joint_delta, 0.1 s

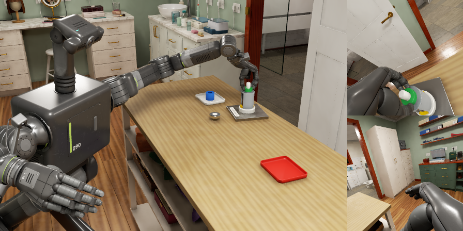R joints 18 52 43 142 -105 83 -111, 390 -302 227, 50 65 -58, 87 -42 28, 96, tips 15 -12 123, 21 106 124, 4 106 125, -13 107 122, -28 104 102. L joints 118 92 -89 79 61 -82 41, 404 718 128, 1 0 -100, -55 -84 0, 29, tips 14 -24 124, 24 -68 126, 5 -67 125, -10 -40 59, -21 -39 54. Torso joints 194. Base. Camera 888 -785 699, -46 79 -41, 87 49 -2

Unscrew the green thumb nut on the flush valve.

R500500499500500500501500 L469430505468402358782485t504484496i499510498m500508497r500499497l500499498 B500500500
